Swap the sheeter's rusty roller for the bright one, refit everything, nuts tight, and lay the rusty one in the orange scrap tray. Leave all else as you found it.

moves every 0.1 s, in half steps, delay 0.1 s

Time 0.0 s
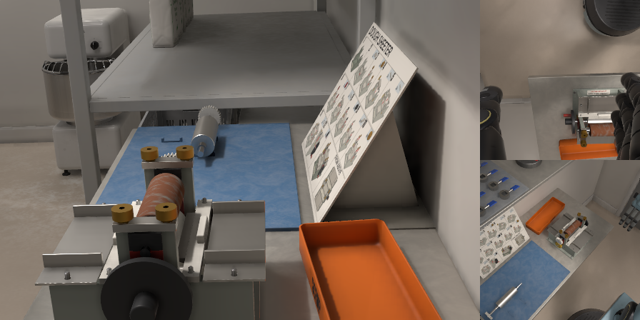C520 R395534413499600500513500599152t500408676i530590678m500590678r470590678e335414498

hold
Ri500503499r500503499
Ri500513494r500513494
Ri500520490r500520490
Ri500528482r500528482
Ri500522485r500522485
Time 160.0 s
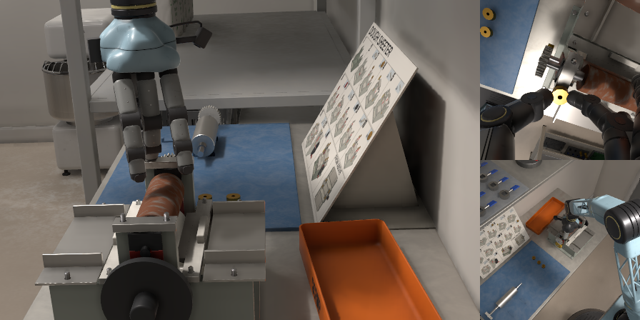C520 R463576480500600499538499407017t500479675i530602674m500519678r470595676e394426527

R501496502502402499500
R503496503502402499500
R503496503500404500500
R501496504500402500500
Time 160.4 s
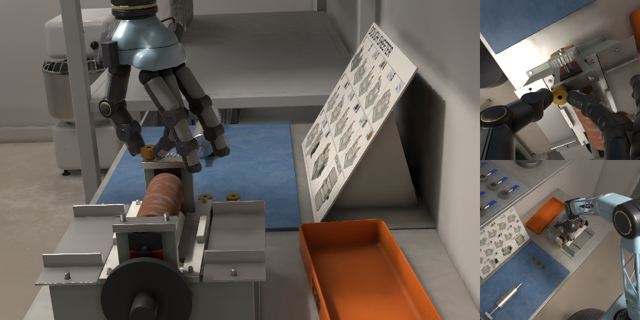C520 R464576480500600500590500456017t500479675i530600674m500519678r470595676e390426519

R500496503500400500500i500498501
R500496503500400500500e476502458
R500496503500400500500
R498496504500398500500
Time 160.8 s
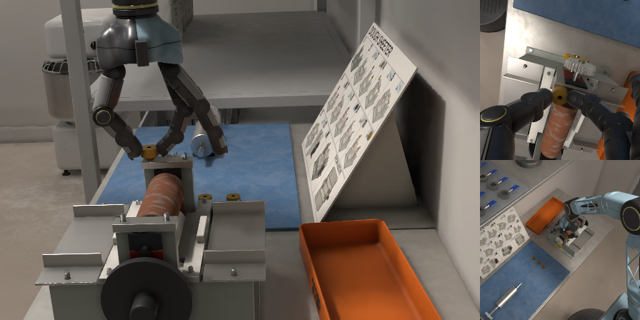C520 R464576480500600499596500527017t500479675i530599675m500519678r470594677e387426511

R498496504500398500500
R497496503500398500500
R497496503500400500500
R497496503500400500500
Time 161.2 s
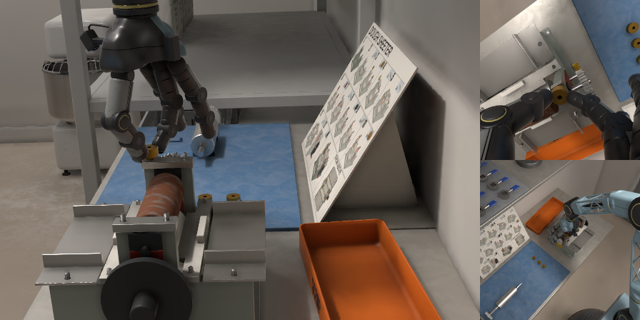C520 R464576480500600500552500586017t500479675i530599675m500519678r470594677e383427503

R497496500500398500500
R497496500500398500500
R497496500500400500500
R497496500500400500500
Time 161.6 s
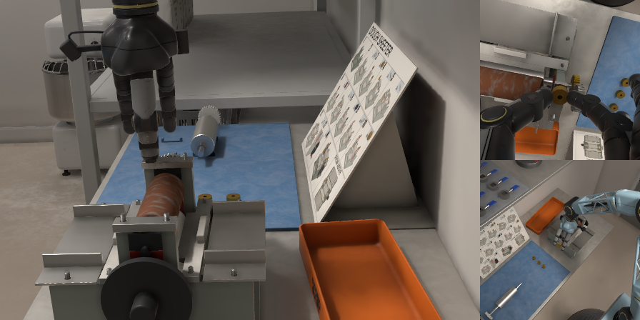C520 R464576481500600500480500598017t500478675i530599675m500519678r470594677e379429495

R497496500500398500500
R496496498500398500500
R497496497500398500500
R497496497499400498500t500516494i500499500m500473488
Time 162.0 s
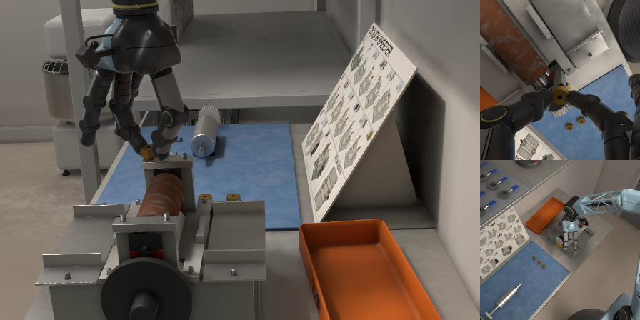C520 R464576481500600500419500558017t500478675i530599675m500519678r470594677e375432486

R497494497499426498500t500508497m500487495
R497496497500466500500t500499500i500501500m500499500
R499496498500492500500i500501500m500501500
hold
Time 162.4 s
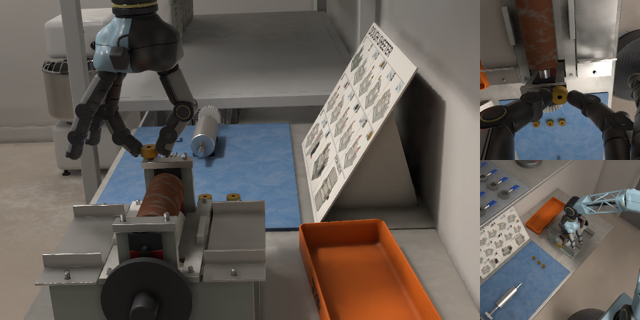C520 R464576481500600500402500518019t500477676i530599675m500520678r470594677e373435479

R499498498t500500499m500500499
Rt500499500m500501500
Rt500495500i500503498m500506500r500504498
Rt500493500i500513492m500507499r500516491
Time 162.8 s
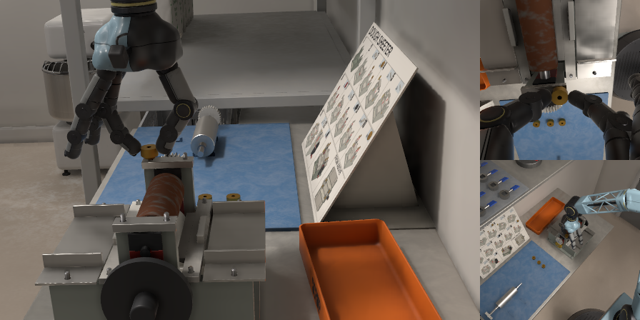C520 R464575480500600500402500518022t500476675i530599675m500521678r470594677e372435479

Ri500515491m500505500r500520488
Rt500498500i500516490m500502500r500519488
Ri500512491r500514490
Ri500510491r500510493
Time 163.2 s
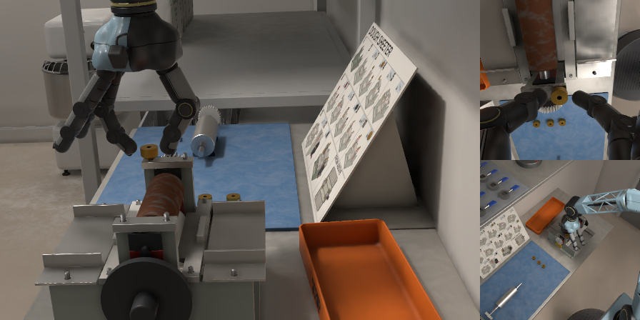C520 R464576481500600500402500519033t500470675i530615665m500527678r470614665e372435479

Ri500509492r500508494
Ri500509492r500505496
hold
R500500500500526500500i500505496
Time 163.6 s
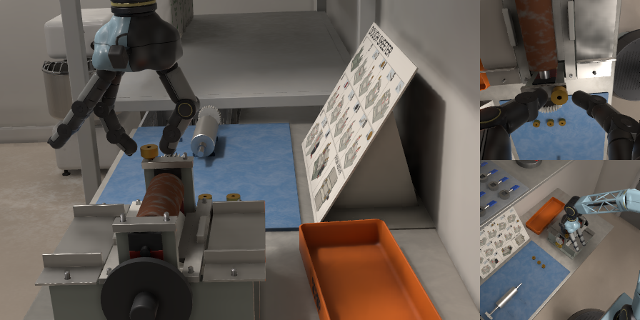C520 R464576481500600500402500519032t500471675i530622660m500527678r470624658e372435479

R500500500500566500500r500501499
R501500502500592500500
R500500503501600502500
R500500500501602502500
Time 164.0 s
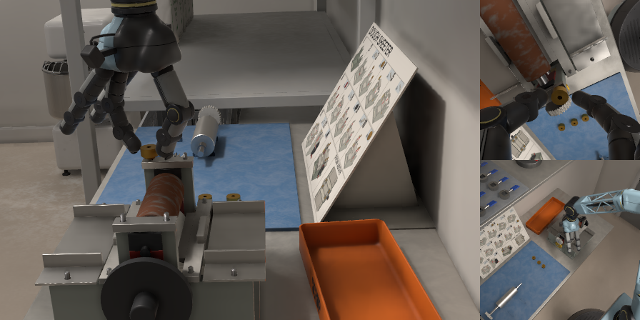C520 R464576481500600500422500563032t500471675i530625657m500527678r470625657e374432484

R500500500500602500500
R500500500500602500500
R500500500500600500500
R500500500501600502500
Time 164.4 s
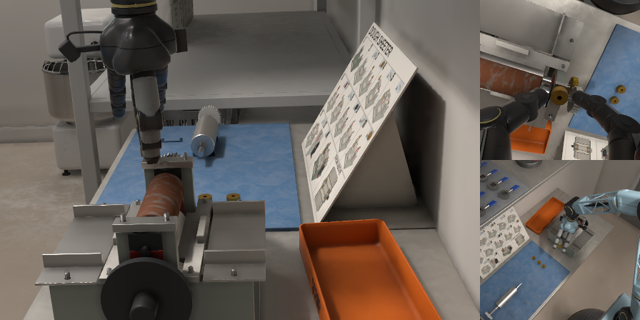C520 R464576481500600500487500599032t500471675i530625656m500527678r470625657e378429494

R498500501501600502500
R500500500500602500500
R500500500500602500500
R501498502501600502500
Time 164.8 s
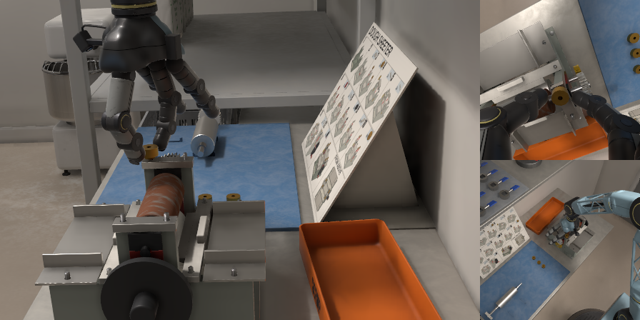C520 R464576480500600500558500582032t500471675i530625656m500527678r470625657e382427502

R498500501501600502500
R500500500500600500500
R500500500500600500500
R501500502501600502500
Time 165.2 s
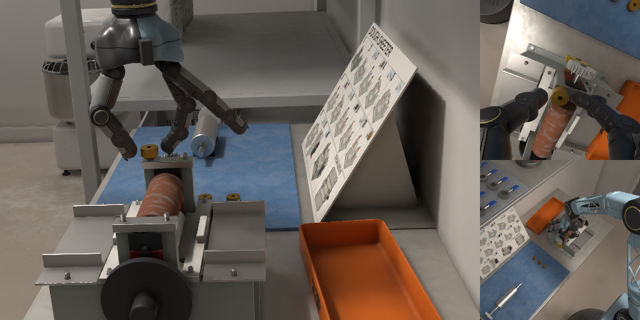C520 R464576481500600500598500521032t500471675i530625656m500527678r470625657e386426510

R500500500501602502500
R498500501500602500500
R498500501500600500500
R501500502500600500500
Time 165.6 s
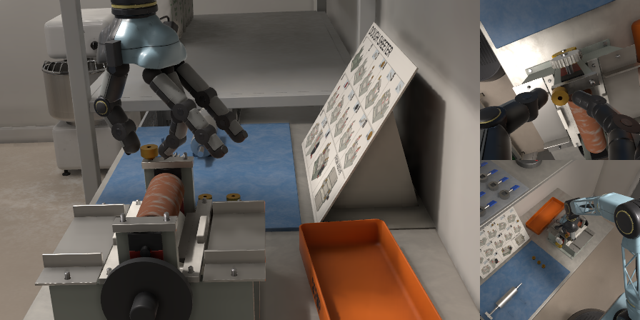C520 R464576481500600500586500448032t500471675i530625656m500527678r470625657e389426518

R502502499501600502500
R500502500501600502500
R498500501501600502500
R500500503500600500500
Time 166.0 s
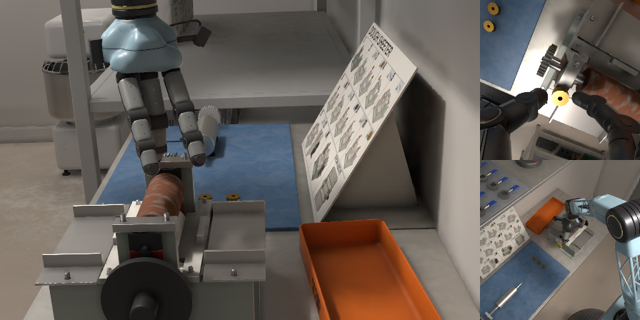C520 R464576480500600501528501404032t500471675i530625656m500527678r470625657e393427525

R501500502498602501500
R500502500498602501500
R500502500500600500500
R500500500501600502500
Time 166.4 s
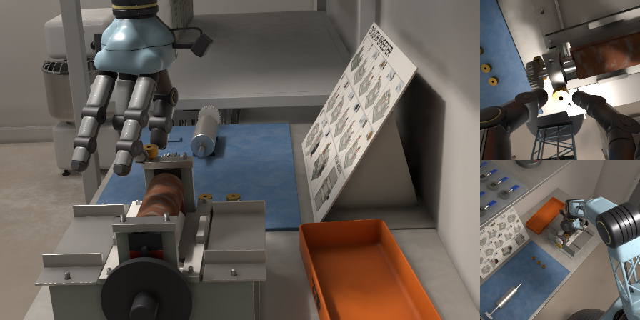C520 R464576481500600500455500411032t500471675i530625656m500527678r470625657e397428533

R500500500501600502500
R501502502500600500500
R500502500500600500500
R500500500501602502500
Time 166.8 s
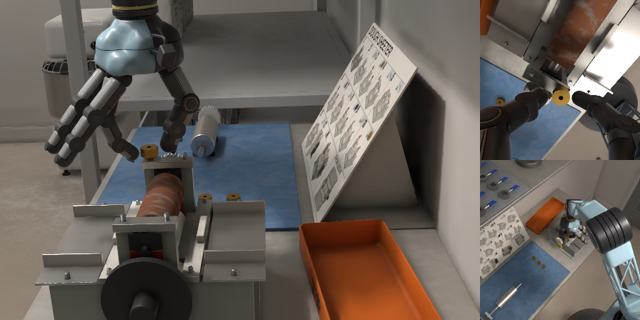C520 R464576481500600500406500465032t500471675i530625656m500527678r470625657e401430541

R500500500501594502500m500498500
R500500500498558501500t500504500m500495500
R500500500498522501500
Rm500495500
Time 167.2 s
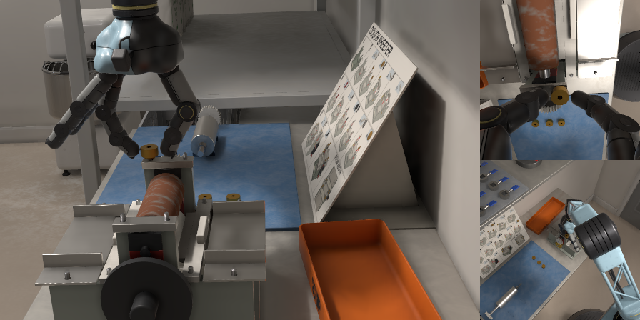C520 R464576481500600500402500519028t500473675i530625656m500524678r470625657e406434549

Rt500504501m500495500
Rt500504501m500495500
Rm500501500
Rt500505500m500501500
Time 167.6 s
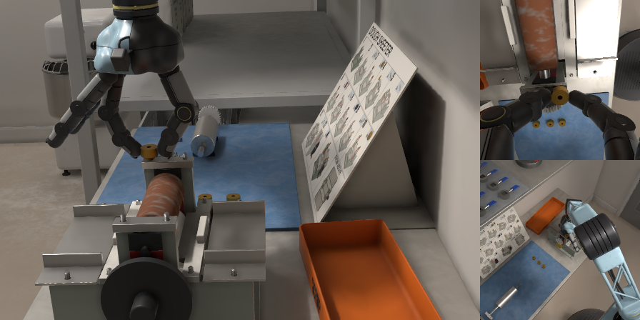C520 R464576481500600500402500519021t500477676i530625656m500521679r470625657e406434550

Rt500506498i500497502m500489496r500498502
Rt500513495i500494506m500477491r500493506
R497500500500492500500t500518492i500493506m500468486
R497500500500458500500i500492506m500470486r500492506
R500500500500422500500t500518492i500492506r500492506
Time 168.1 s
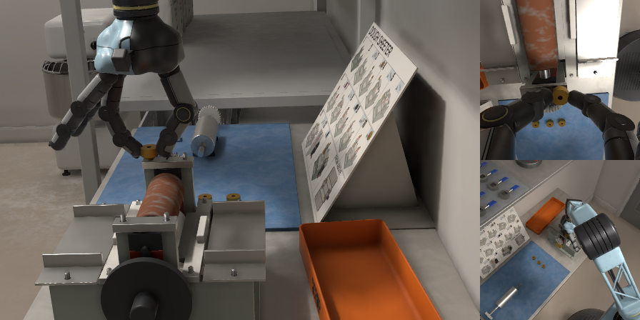C520 R464576481500600500401500517017t500479676i530620661m500519678r470620661e406434549

R500498500500402500500i500492506m500471487r500492506
R500498500500398497500i500492505r500492505
R500498500500398497500i500492505r500492505
R502498499499400498500i500492505r500492505
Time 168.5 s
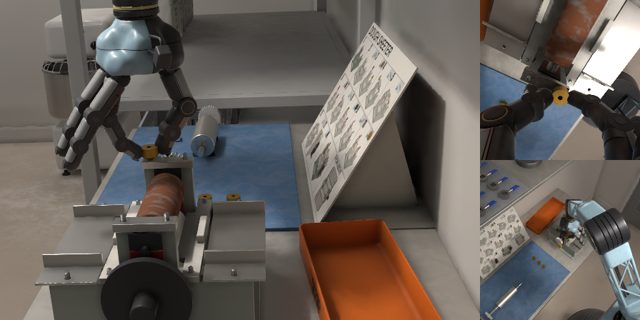C520 R463576481500600500411500454016t500479675i530611668m500519678r470611668e402431541

R502498499500400500500i500492505r500492505
R502498499500400500500i500492505r500492505
R503498500502400499500
R503498500500400497500
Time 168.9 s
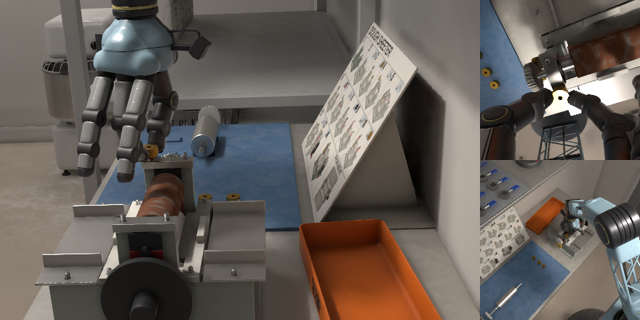C520 R463576481499600500466499406016t500479675i530602673m500519678r470601674e397428533

R503498500500398497500
R501496502500398500500
R501498502500400500500
R503498503500400500500
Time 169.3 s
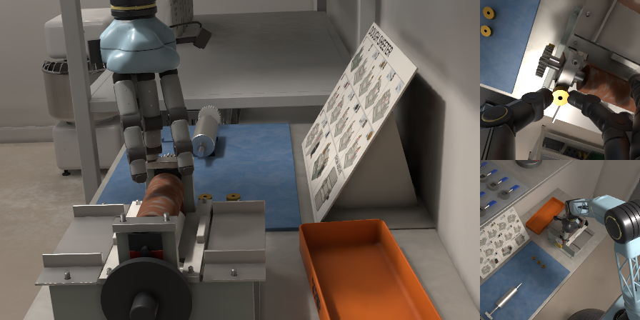C520 R463576480500600499539500408016t500479675i530598675m500519678r470598675e393427525

R503496503502398499500
R503498503502398499500
R501498502500400500500
R501496504500400500500
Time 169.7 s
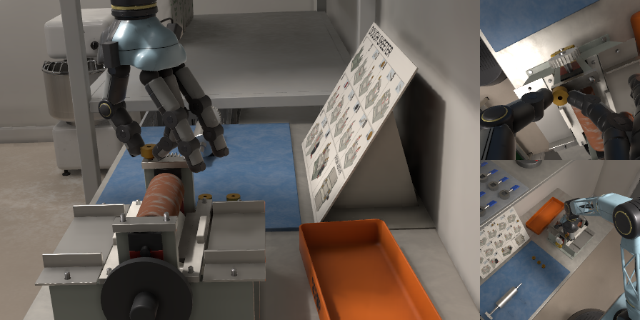C520 R464576480500600500591500459016t500479675i530598675m500519678r470598675e390426518

R501496504500400500500
R500496503500398500500
R500498503500398500500e481502457
R500498503500400500500
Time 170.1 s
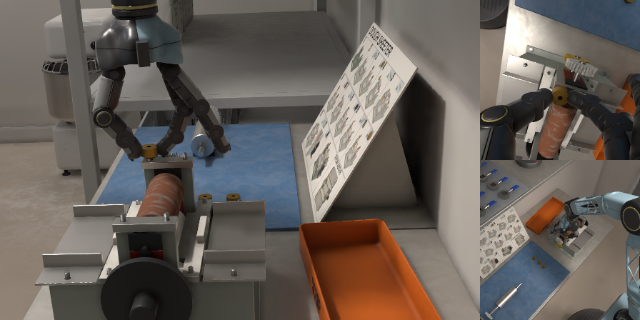C520 R464576480500600499595500531017t500479675i530598675m500519678r470598675e386426510

R498496504500400500500
R498496504500398500500
R497496503500398500500
R496496501500400500500
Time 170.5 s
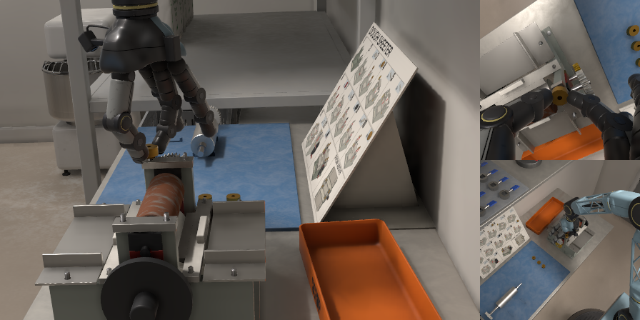C520 R464576480500600500549500587017t500478676i530598675m500519678r470598675e382427502

R496496501498400501500
R497496500498400501500
R497496500500400500500
R496496498500400500500
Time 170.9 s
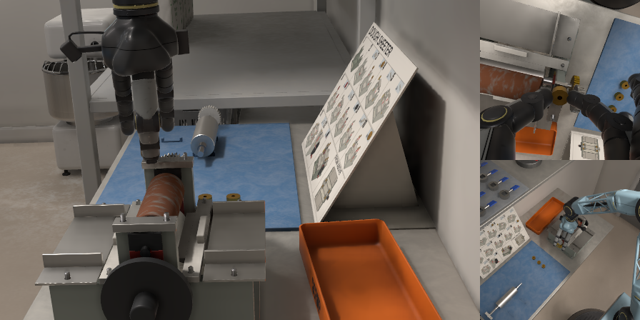C520 R464576481500600500477500597017t500478676i530598675m500519678r470598675e379429494

R496496498500400500500
R497496497500400500500
R497496497500398500500
R497496497499402498500e476522450
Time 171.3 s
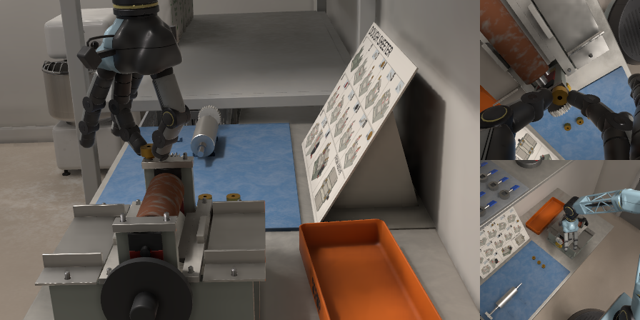C520 R464576481500600500417500556017t500478676i530598675m500519678r470598675e375433484

R497494497499418498500e471530441
R497494497500438500500e468542428
R497496497500466500500e475538440
R499496498e484522464
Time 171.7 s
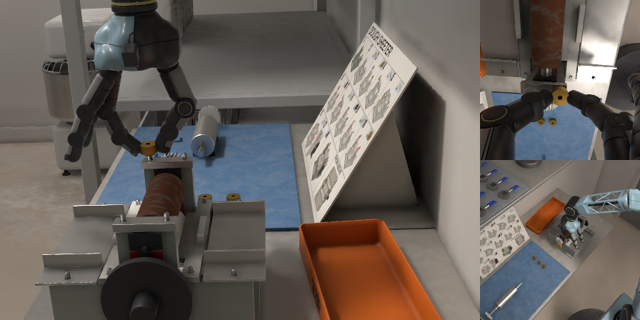C520 R464575481500600500400500498016t500479675i530598675m500519678r470598675e370439472

R500496503
hold
hold
hold
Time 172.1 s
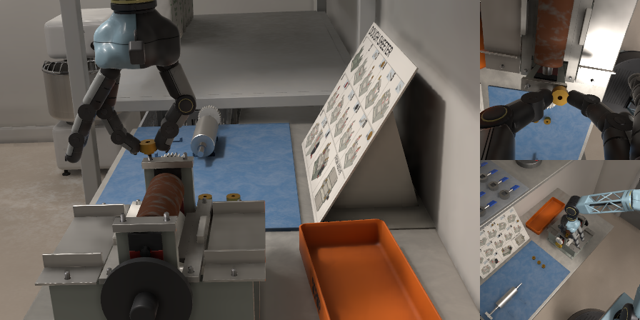C520 R464575481500600500400500493016t500479675i530598675m500519678r470598675e368442467

R500488500e492502496
R500478500500504500500e485502491
R498472504500522500500e485498497
R497470512500542500500e491482515
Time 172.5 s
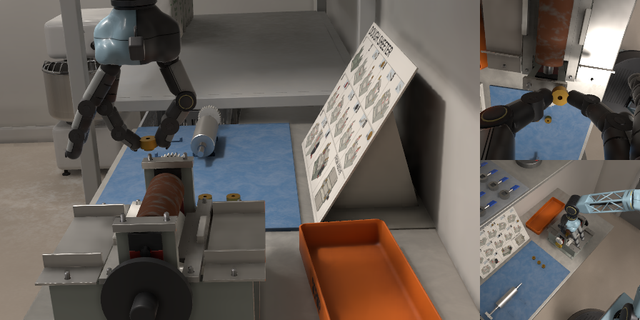C520 R464573481500600500400500494016t500479675i530598675m500519678r470598675e366442466

R497470528501560502500e499466540
R494472541501572502500e505454557
R494480551500580500500e510454567
R493486555500584500500
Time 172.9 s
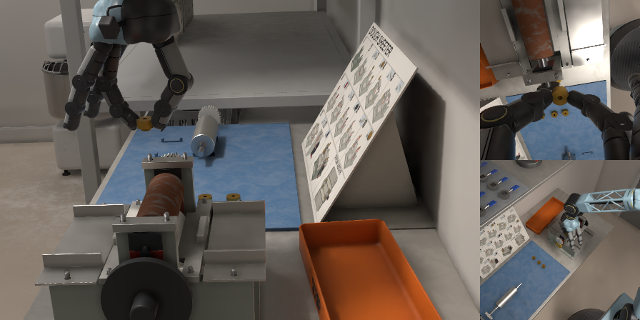C520 R463567486500600500406500534016t500479675i530598675m500519678r470598675e366436474

R492492557501586502500
R492494557501586502500
R492496557500586500500
R489498557500586500500
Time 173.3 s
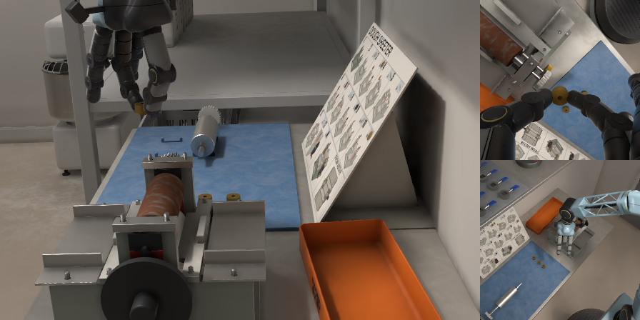C520 R461565497500600500444500583016t500479675i530598675m500519678r470598675e368427488

R489500557501586502500
R492504557503584500500
R493506555500582500500
R491512553500582500500
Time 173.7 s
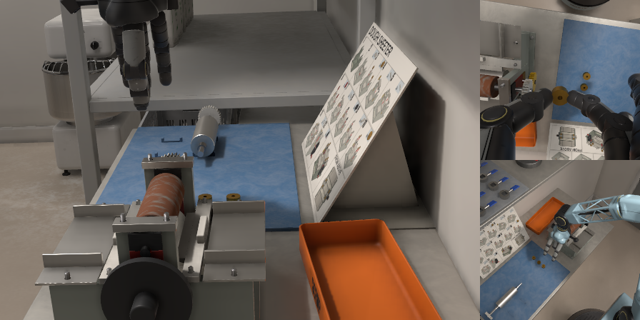C520 R459565509500600500504500600016t500479675i530598675m500519678r470598675e371421502

R493518552501582502500
R495526548501582502500
R494534543500582500500
R494538541502582499500
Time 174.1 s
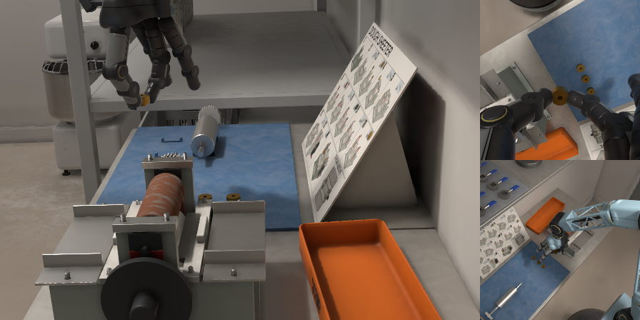C520 R458569520500600500560500580016t500479675i530598675m500519678r470598675e375419513

R494542533502584499500
R494548528501586502500
R498554522500586500500e543516527
R498556520500588500500
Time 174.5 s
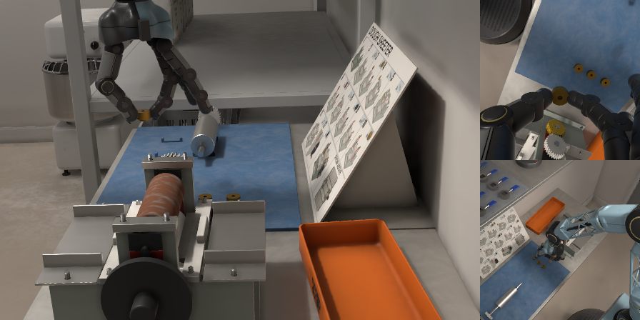C520 R456578527500600500596500530016t500479675i530598675m500519678r470598675e382421521

R497558515500590500500
R499560511500592500500
R501562507500594500500
R498564504500596500500
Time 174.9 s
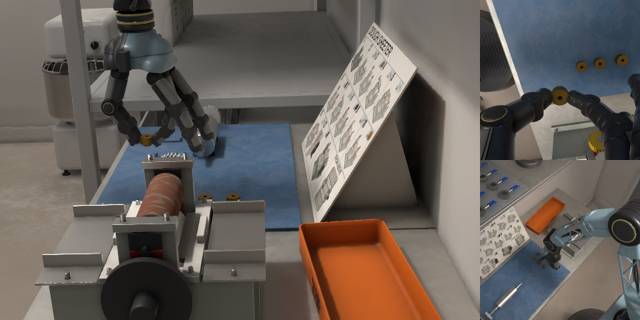C520 R456590530499600500593501464016t500479675i530598675m500519678r470598675e392425528

R500564503499598498500
R501564502499596498500
R500560500500590500500
R499552498500578500500
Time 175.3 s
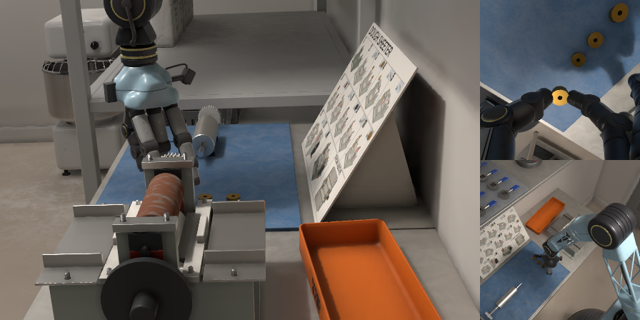C520 R456604531499600500547500412016t500479675i530598675m500519678r470598675e403432536

R500544500499564498500
R500536503499546498500
R498530501500528500500
R500520500
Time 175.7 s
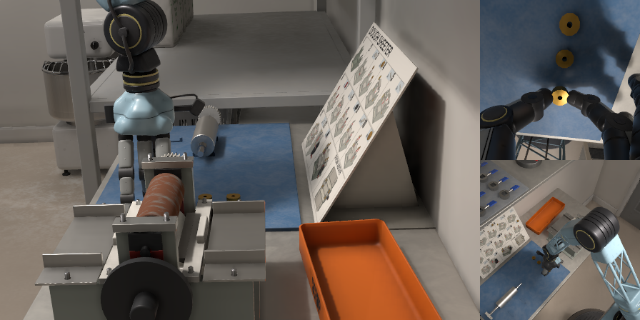C520 R456614531500600500501500400016t500479675i530598675m500519678r470598675e411439542

R500512500499502498500t500511496m500482493
Rt500502499m500497499
Rt500499500m500501500
hold
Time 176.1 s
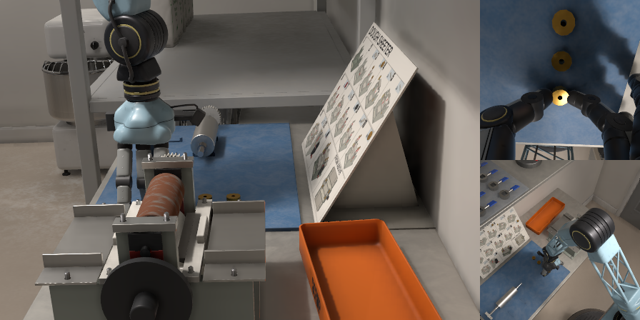C520 R456617531500600500495500400017t500478675i530598675m500519678r470598675e413441542

Rt500499500
Rt500499500m500500499
Rt500496500m500503500
Rt500492500i500512493m500508500r500512493
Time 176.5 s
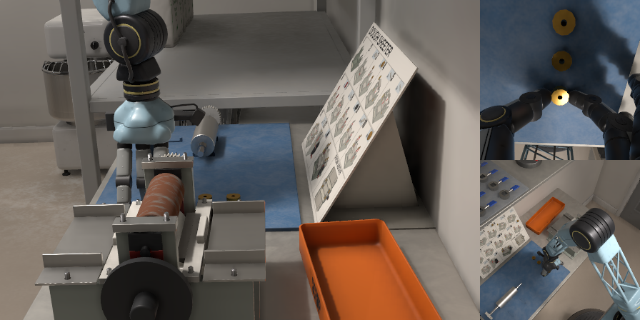C520 R456617531500600500495500400021t500476676i530598675m500521678r470598675e413441542

Ri500519488r500515491
Rt500496500i500520487m500505500r500515490
Rt500499500i500513490m500501500r500512491
Ri500509492r500511491
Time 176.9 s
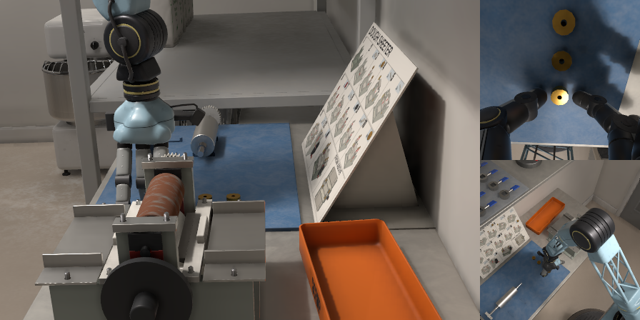C520 R456617531500600500495500400035t500470676i530614666m500528678r470611668e413441542

Ri500506495r500510492
Ri500505496r500507494
hold
hold
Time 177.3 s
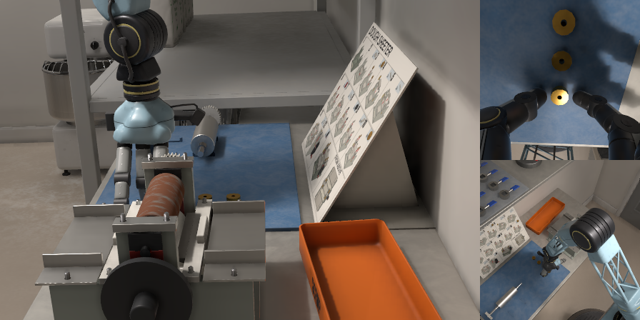C520 R456617531500600500495500400035t500470676i530624657m500528678r470623659e413441542

R500490500r500501499
R500476500t500502500m500498500
R499460498t500501500m500499500
R499446498t500505499i500499501m500492498r500499502
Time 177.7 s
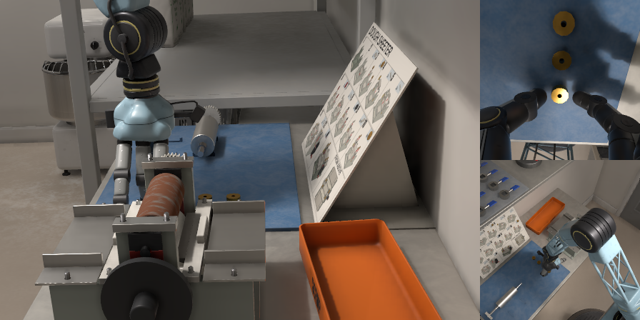C520 R456615531500600500496500400034t500470676i530624657m500528678r470624657e411439543

R500428500t500501500i500500499m500498500r500501500
R500414500t500502499m500497499e437448504
R499398496t500509498i500498501m500488497r500496504e426444503
R501390489t500501500i500503497m500500501r500499500e421444504
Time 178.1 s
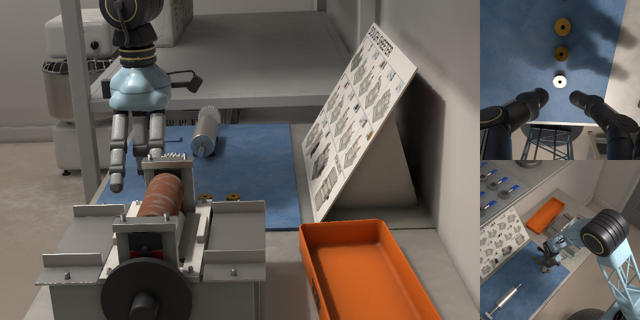C520 R456600531501600500495500400028t500472675i530622660m500523678r470625656e401430544

R507386479t500502500i500504496m500496499r500501499e423450503
R511392466t500498501i500505496m500507502r500504496
R515404442t500498501i500505496
R520420423r500505496
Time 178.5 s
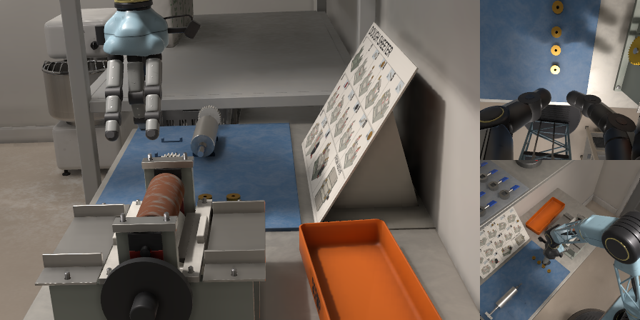C520 R457577527501600500495500400020t500475675i530619662m500519677r470621660e384419544

R526446405i500504496
R530472391i500502498
R531490385r500501499
R529500387
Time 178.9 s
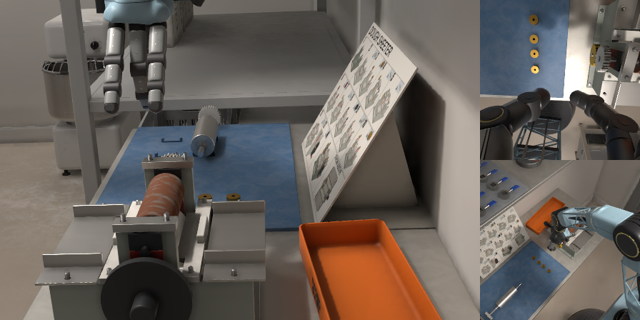C520 R462565508500600500495500400026t500474676i530624658m500524678r470625657e382418538

R527508396
R524516412
R519526434
R512534454
